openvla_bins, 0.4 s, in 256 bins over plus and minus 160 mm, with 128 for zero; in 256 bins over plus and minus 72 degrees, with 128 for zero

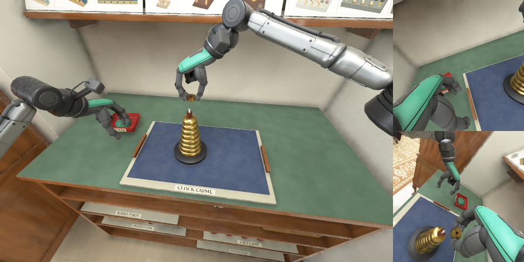R -15 -106 466, 0 74 67, -96 -18 20, 21, tips 14 29 124, 24 65 125, 6 64 125, -10 43 56, -22 42 51. L -247 -11 505, 29 70 65, 5 67 -74, 59, tips 15 -10 124, 24 -84 126, 6 -84 125, -10 -40 66, -21 -39 59. Base. Camera 482, 1 -74 -68

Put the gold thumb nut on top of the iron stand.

123 141 120 128 128 128 14 128 128 128 128 128 128 128 128 128 128 128 128 128 128 128 128 128 128 128 128 128 158 128 128 128 128 128 128 128 128 128 128 128 128 128 128 128 128 128 128
